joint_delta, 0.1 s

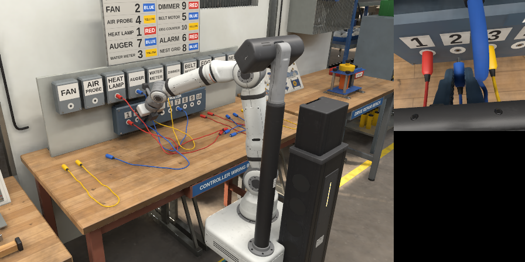R joints -24 5 109 -31 32 46, 593 170 90, 65 -1 -76, -1 -100 0, 15. Torso joints 213. Base. Camera -616 932 661, 68 -61 -40, -67 -75 1

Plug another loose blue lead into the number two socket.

R503506490505502493485 B500500500
